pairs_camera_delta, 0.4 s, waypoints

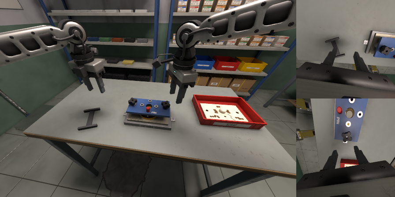R 111 -12 398, 0 76 65, -22 -63 74, 52. L -229 -43 436, 0 76 65, 96 18 -21, 52. Base. Head 1 40. Camera 400, 0 -76 -64

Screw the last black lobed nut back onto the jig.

R: position x=+96 y=+9 z=-11 rotation rx=-0.1 ry=+0.1 rz=+0.0 | L: position x=+0 y=+0 z=+0 | base forward=+0 left=+0 turn_left=+0.0
